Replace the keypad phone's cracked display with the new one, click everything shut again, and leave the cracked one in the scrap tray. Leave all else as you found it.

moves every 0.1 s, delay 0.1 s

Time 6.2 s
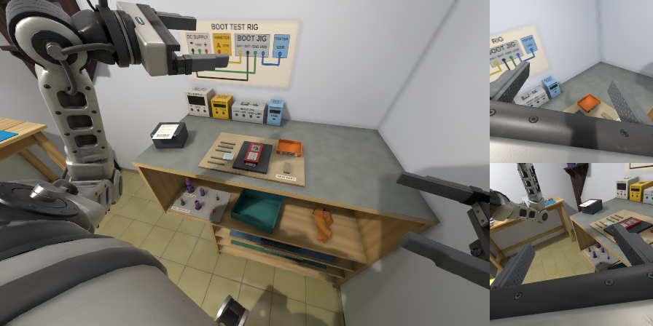C541 R553550285417507556556504583110e588598205 L483512350577507564556541428110e416575313

hold
B505500506
B516500520
B530501538
L500501502 B541502552
B546502558
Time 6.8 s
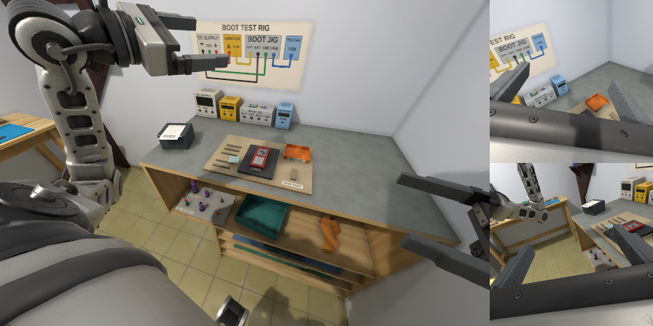C541 R553550285417507556556504583110e586599202 L483511350577507564556541428110e417576313

R499500501 B544502556
B536502546
B522501529
hold
R500499497 L500499498
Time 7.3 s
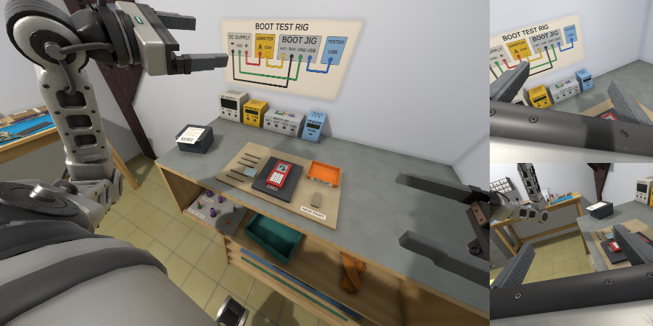C542 R552550285417507556556504583110e588598204 L483512350577507564556541428110e416575313

hold
hold
hold
hold
R499504504499501499460 L501506502497499501460
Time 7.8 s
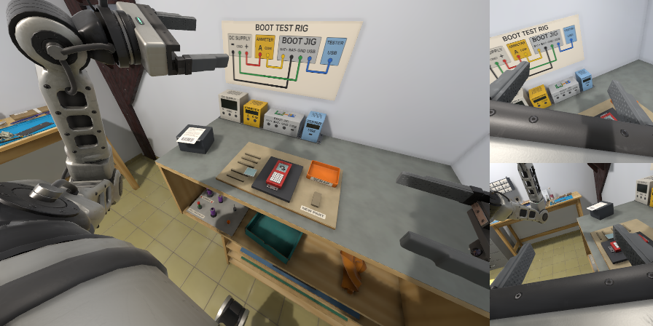C541 R553550285417507556556504583110e588598205 L483512350577507564556541428110e416576313

R497509510498502498460 L502513505494497503460
R495517520496505495460 L503520507491495505474
R493525528494507493460 L505526509488494507500
R491530534493508492460 L506531510485493508500
R490533537492508492470 L507532510485492508500
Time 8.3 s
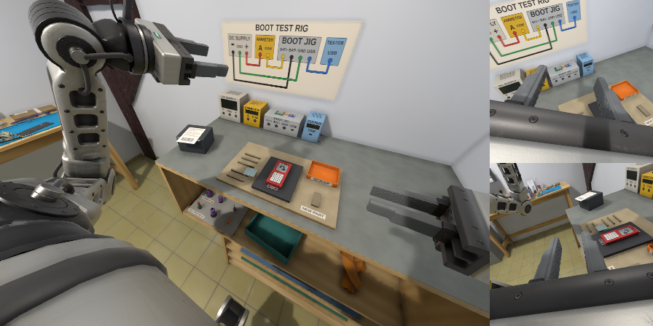C541 R550559295423518561563505578016e588598208 L485522354570524567559534427067e413573313

R490534538492509491500 L509533508485492508500
R490534538492509491500e492502523 L510533507485492508500
R490533538492509491500e489502525 L512533507485493508500
R490533538492509491500e488500526 L514534506485493508500e511491514
R490534538492510491500 L516536504486493507500e521498515
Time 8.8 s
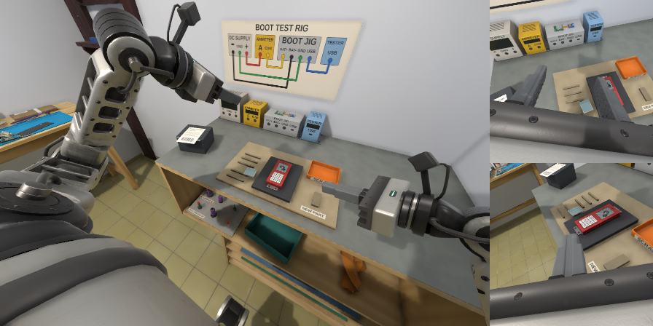C541 R544577316438539568575504566000e585599219 L491540358554553565565523428067e411564317

R490533537492509491500 L518537502486492507500
R491529532493508492500 L521538501485491506500
R493523527494507493500 L525539499485491505500e527502513
R496516519496505495500 L529541496486491505500e525499512
R497510511498503497500 L530542495486491504500e528500511
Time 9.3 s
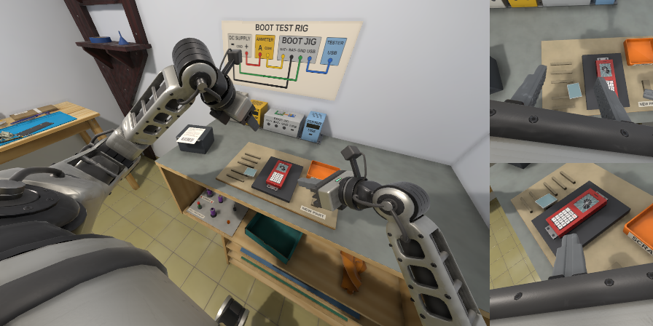C541 R539593333455556570584500554000e578598232 L502561359537575555575512434067e424565325

L533541493486491504500e530501511
R500501501 L534540491487492504500e532499510
L534539490488492504500e534502507
L534538490488493504500e536507503
L530534491489494503500e531502503
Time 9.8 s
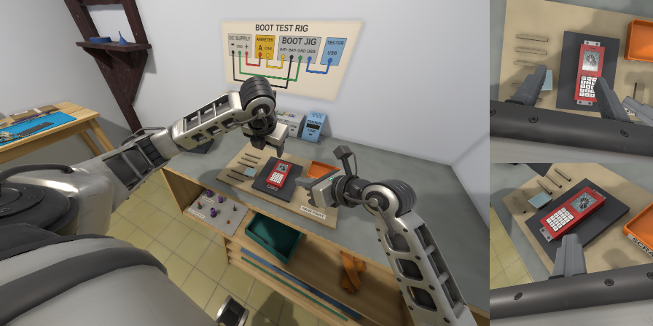C541 R539595335457557570585499553000e577598235 L520583355522589539584503446067e441565330

L525528493491494503500e525501502
L517519496494496502500e518503500
L511511497497498501500
L504505498499499500500
hold
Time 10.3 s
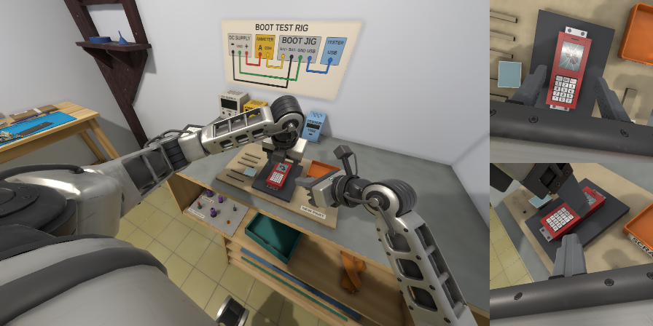C541 R539594335457557570585500553000e577597235 L531594352515594530588501453067e454566331

L500500500
hold
hold
R499504504 L500503504
R497510507499500500500 L500508507
R496516511 L500514507499501499500
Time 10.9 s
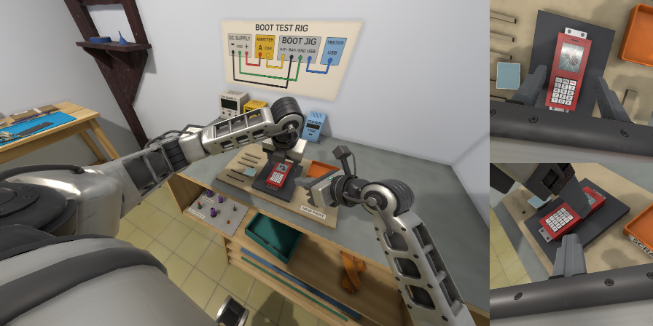C541 R539596336457557570585500553000e576597235 L531595353515594530588500453067e454566331

R496520513 L500518505
R497518509500501500500 L500515502500500500500
R499513503 L500511501
R501509500 L500506500
R501507499 L500504500
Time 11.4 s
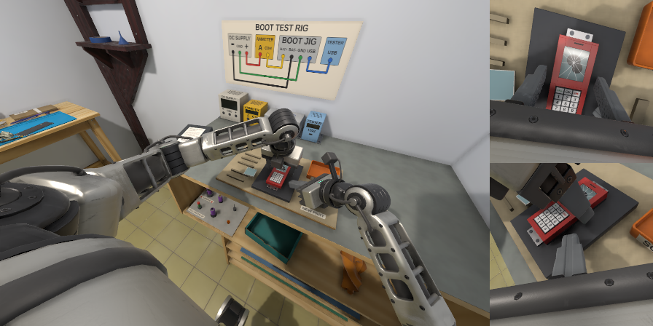C541 R537604340457558570585500552000e574598236 L531603355516594529588500452067e453569329

R501506499
R501508499
hold
hold
L500501500500500500460
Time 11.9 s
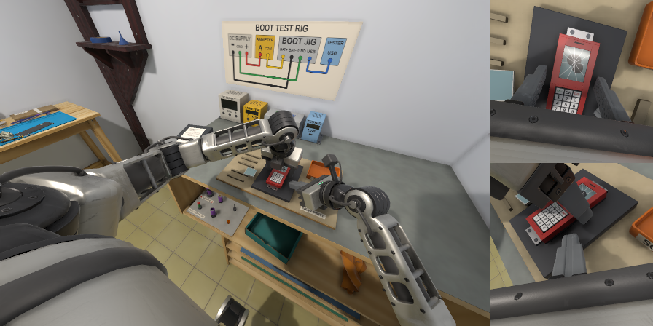C541 R537604341457556571585500552000e574599235 L531603355516594529588500452067e453569329

L500500500500500500460
L500500500500500500460
L500500500500500500490
L500498500500500500490
L500495500500500500490
L500491500
L500486500
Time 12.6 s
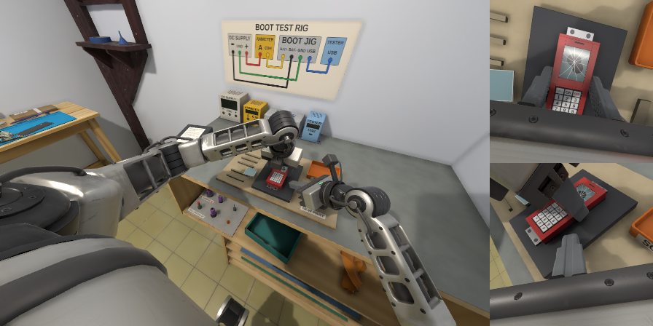C541 R537604340457556571585500552000e574599235 L531603354516594529588500452051e453569329

L500483500
L501487501
L500491501
hold
L500499501
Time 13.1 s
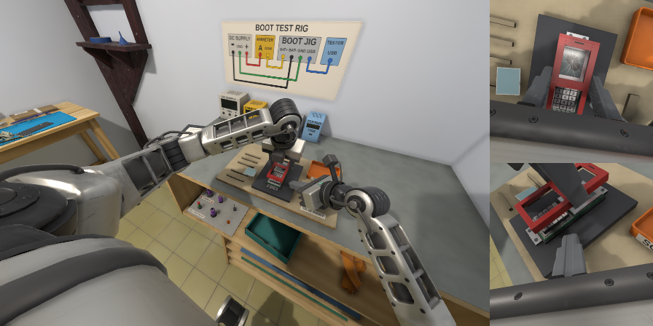C541 R537604341457556571585500552000e574599235 L531596355516594529588500452051e454567331

hold
hold
hold
L493501503
L484501507
L471501512
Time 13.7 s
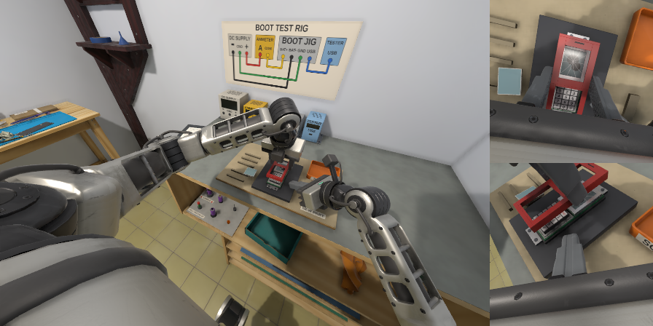C541 R537604341457556571585500552000e574599235 L530596355516594529588500452051e453566331

L460500516
L453500519
L450500521
L449501521
L449501520
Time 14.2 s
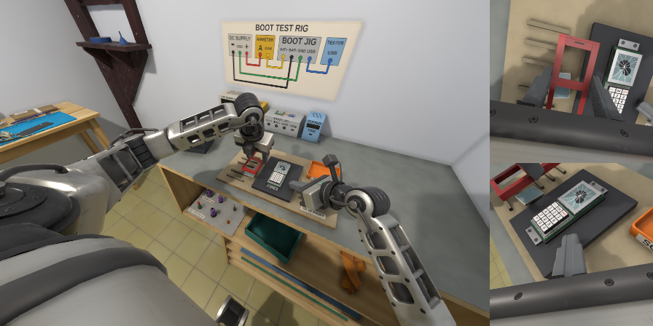C541 R537604340457556571585500552000e574599235 L508596364516594529588500452051e432564329

L449501520
L449501521
L452505520
L459511517
L473521511
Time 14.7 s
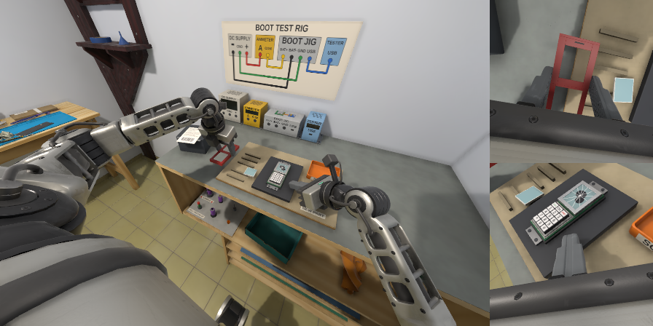C541 R538604341457556571585500552000e574599235 L480597375516594529588500452051e411556321

L486529506500500501500
L495528502
L499521501
L500513500
L501507500
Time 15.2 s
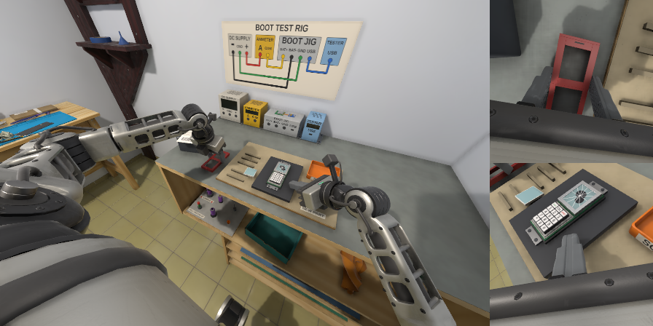C541 R538604340457556571585500552000e574599235 L472609378516594529588500452051e407556317

hold
hold
hold
L500501500500500500511
hold
hold
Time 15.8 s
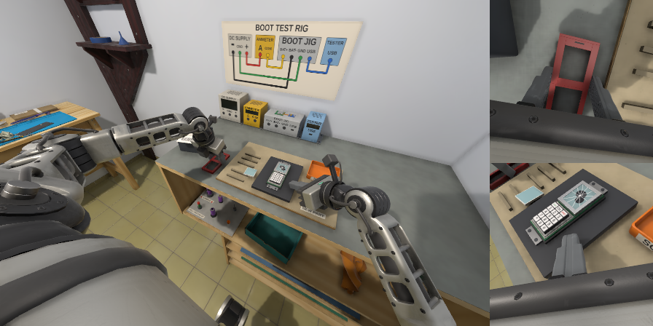C541 R538604341457556571585500552000e574599235 L472611378516594529588500452053e407557317

hold
L500497501
L500491501
L502481500
L506470499
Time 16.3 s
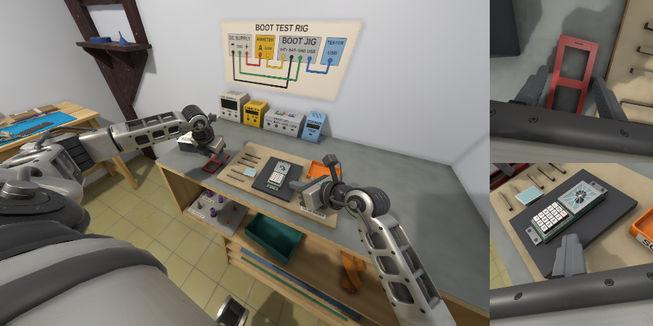C541 R538604340457556571585500552000e574599235 L472608378516594529588500452062e407556317

L516470496500500500497
L531480492
L542491489
L548497487
L550500486
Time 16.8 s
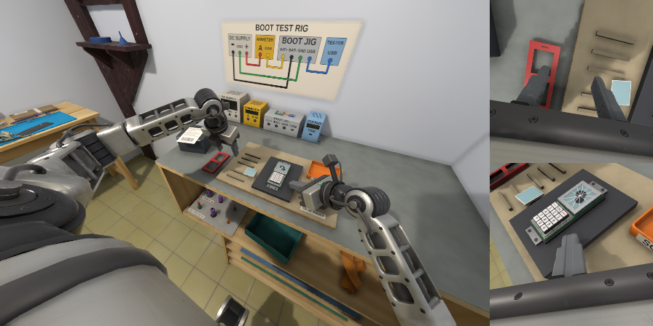C541 R537604341457556571585500552000e574599235 L487597374516594529588500452059e415558323

L551501486
L551501486500500499500
L551501486
L550500486
L549500486
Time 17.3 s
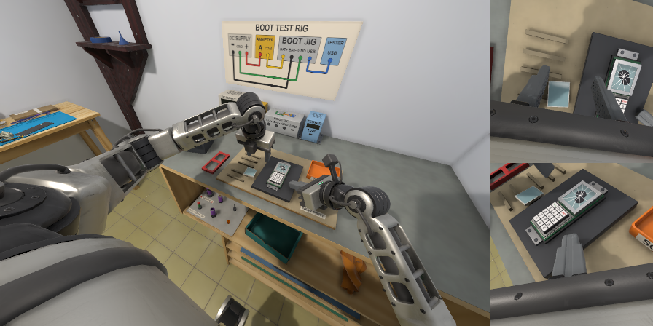C541 R538604340457556571585500552000e574599235 L515597366516594529588500452059e437565330

L544503488
L535507490
L523510494501500500500
L510514497
L502514500
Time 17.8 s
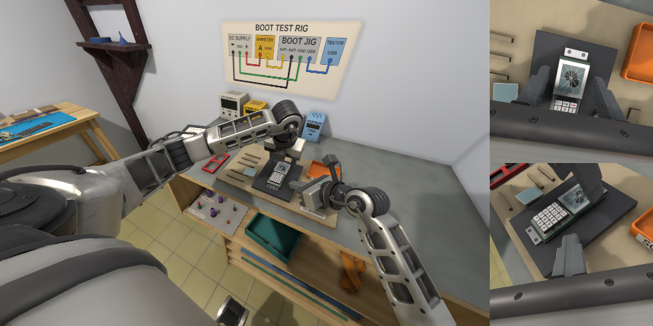C541 R537604341457556571585500552000e574599235 L534600360516594530588500452059e456567331

L500509500
hold
L500501501
L500501501
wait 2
L500500500500500500460
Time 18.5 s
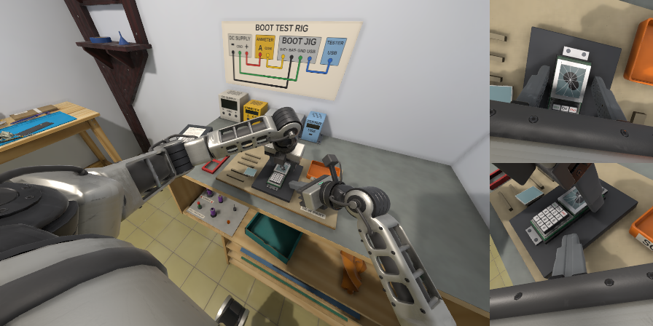C541 R537604341457556571585500552000e574599235 L534603360516594530588500452059e456568330

L500500500500500500460
L500501501500500500460
L501501501500500500490
L501499501500500500490
L500496501500500500490
L500492501
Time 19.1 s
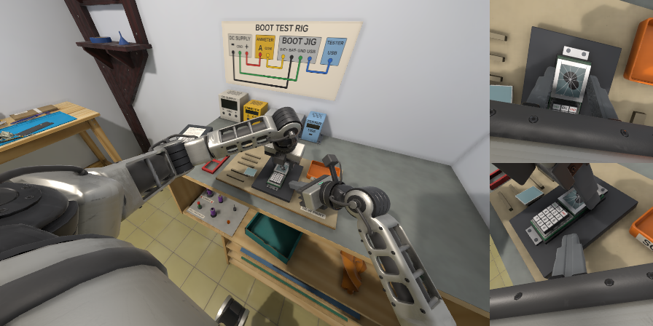C541 R537604340457556571585500552000e574599235 L534603360516594530588500452044e456568330

L500489501
L501491500
L501490500
L500492500
hold
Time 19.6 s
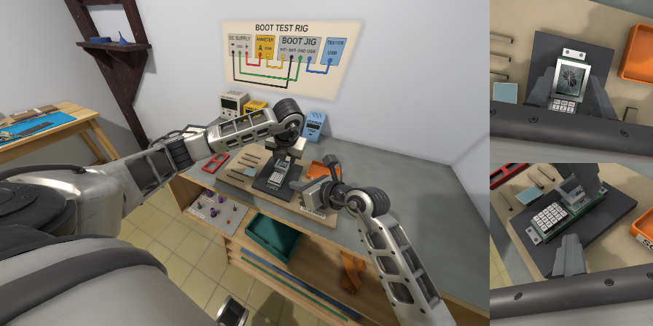C541 R537604341457556571585500552000e574599235 L534597360516594530588500452044e457566331

L500500501
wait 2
R501502497 L496500504
R503494496 L490500508
R507483495 L481500515
R512475494499501500540 L473500521
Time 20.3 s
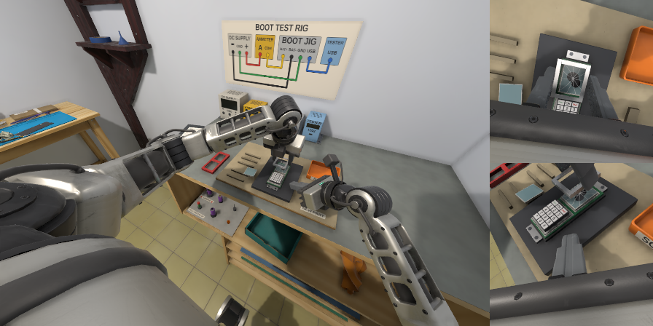C541 R538603339457557570585500552000e574598235 L532597362516594530588500452044e455566331

R520481492498505500540 L466501526
R528488491496509499540e508498495 L463502529
R538491489495512499540e510498493 L464503528
R546491487494513499500e515496491 L468505525
R549491485494514498500e517494491 L477514518
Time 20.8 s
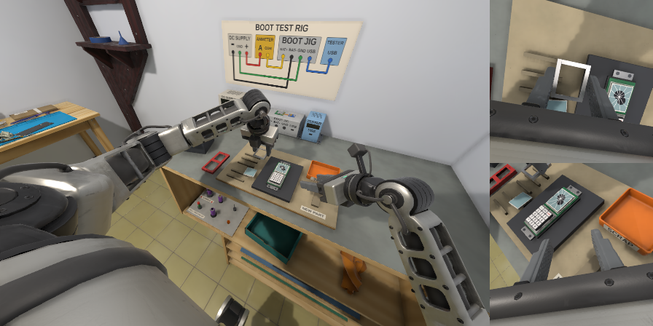C541 R551594335467561572591502541069e580596234 L514598375516594530588500452044e441563331

R549490486495514498500e517493492 L486521511
R549490486495514498500e517492493 L493520505
R549490486494514499500e517491495 L498514501500500500500
R549490486494514499500e516490496 L500508500
R548491486494513498500e515490496 L500505500
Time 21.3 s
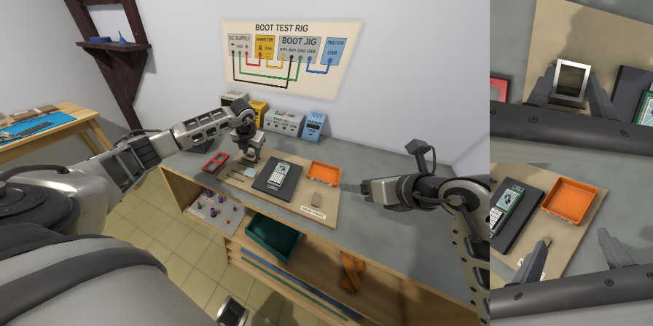C541 R578589327487570571599502516070e589592229 L507606381516594530588500452044e436565329

R542492488495512498500
R534494490496510499500
R524496493497507499500
R514497496498504499500
R507499499
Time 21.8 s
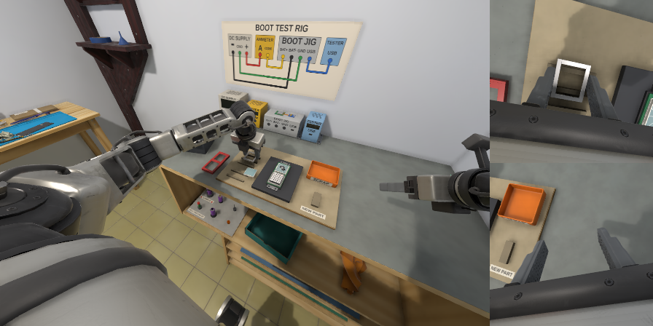C541 R599585321503575566600501495070e596588228 L507607381516594530588500452044e436565329

hold
R500500500
hold
hold
hold
L500501500499500500511
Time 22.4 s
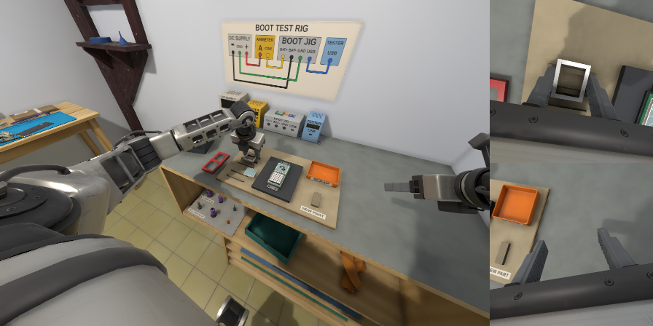C541 R600584320504576565600500494070e597587227 L507607381516594530588500452044e436565329

hold
hold
hold
L501496500
L500490500
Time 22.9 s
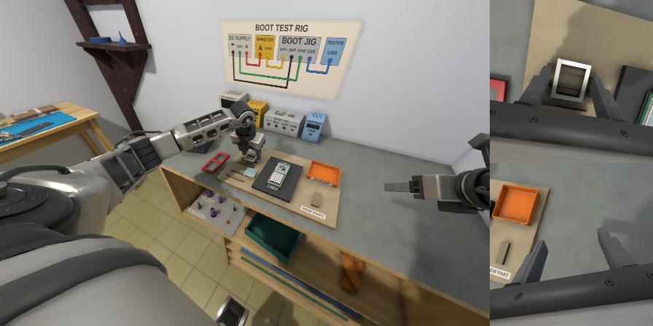C541 R600584320504576565600500494070e597587227 L507607381516594529588500452055e436565329

L504482497500500500497
L510476492
L522479484
L533489476
L539497470
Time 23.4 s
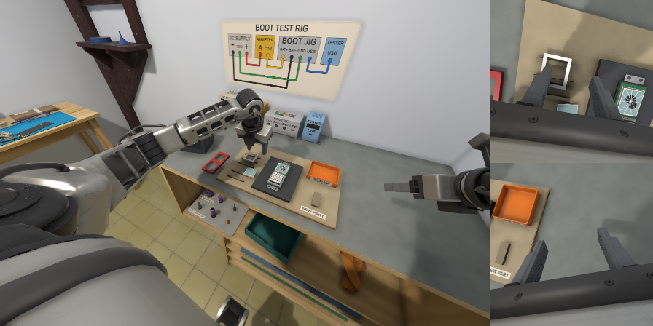C541 R600584320504576565600500494070e597587227 L514598376516594530588500452052e439563331

L541499469
L537502472
L530505477501500499500
L520510485
L509514493500500500500
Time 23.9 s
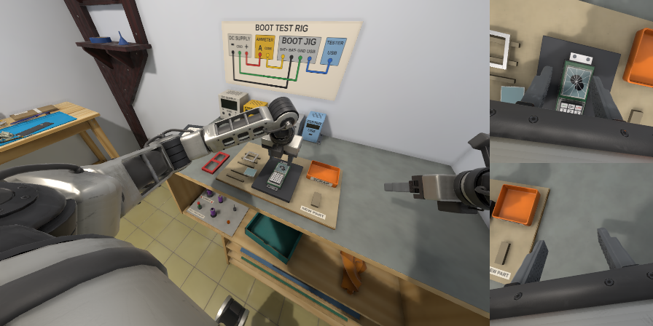C541 R600584320504576565600500494070e597587227 L533599361517594530588500452052e454566331

L502513498
L500508500
L500504500
hold
hold
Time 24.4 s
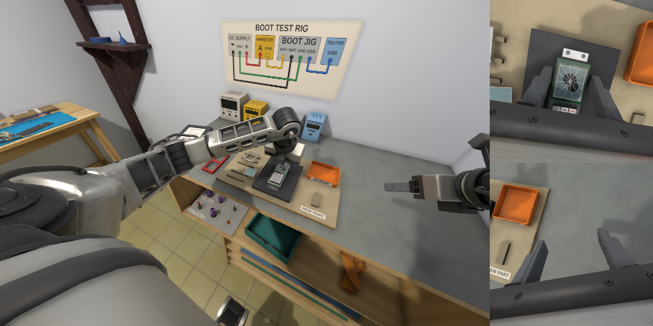C541 R600584320504576565600500494070e597587227 L534603360516594530588500452052e456568330

hold
L500500500500500500482
hold
L500500500
hold
L500500500500500500493
hold
L500496500
L500490500
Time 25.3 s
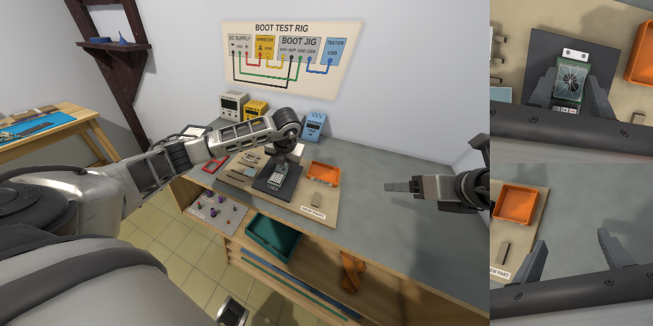C541 R600584320504576565600500494070e597587227 L534603360516594530588500452041e456568330

L505486500
L513486499
L526489497500499500500
L539495496500498500500
L547499496
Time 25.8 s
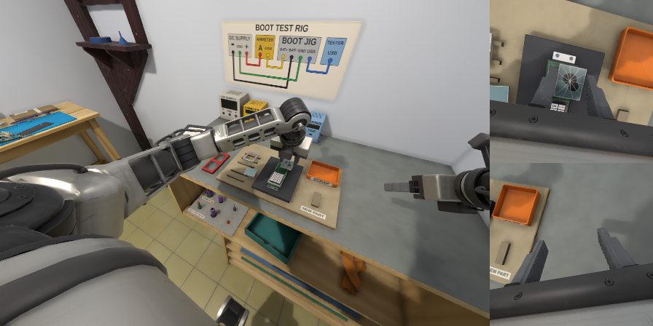C541 R600584320504576565600500494070e597587227 L540597360516594530588500453037e463565331

L550500496500499500500
L547502495500498499500
L541507496
L530508498
L519507498501500500500
